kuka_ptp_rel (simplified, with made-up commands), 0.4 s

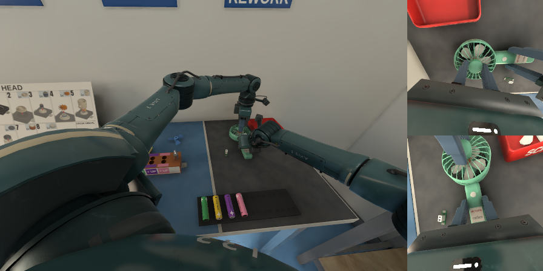R joints 86 -14 -104 55 -104 46 -147, 548 219 22, 40 42 -82, 72 -69 0, 33. L joints 94 30 -103 51 100 -84 -40, 614 289 62, 0 1 -100, -87 -50 0, 30. Torso joints 328. Base. Head 42 39. Camera 92 57 447, 57 52 -63, 67 -74 0

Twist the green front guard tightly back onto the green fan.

R: PTP_REL {A1 -0.06, A2 -0.08, A3 0.03, A4 -0.21, A5 0.10, A6 0.01, A7 -0.19}
R: GRIP(0.0)
L: PTP_REL {A1 -0.79, A2 -0.18, A3 0.08, A4 -0.49, A5 -0.23, A6 0.58, A7 -0.27}
L: GRIP(0.2)
